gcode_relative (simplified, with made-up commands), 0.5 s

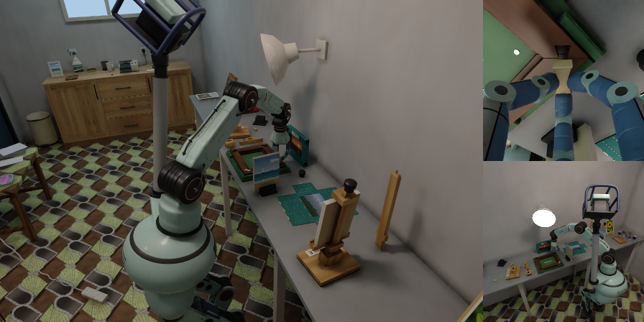R 485 348 880, 0 0 -100, 25 -97 1, 9, tips 0 -13 146, 11 6 146, -10 6 146. Base. Camera -102 -914 1655, 25 83 -49, 95 -31 -4

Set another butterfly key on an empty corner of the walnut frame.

G91 G1 X3.3 Y3.0 Z-20.8 A0.2 B0.4 C0.0 S0.0
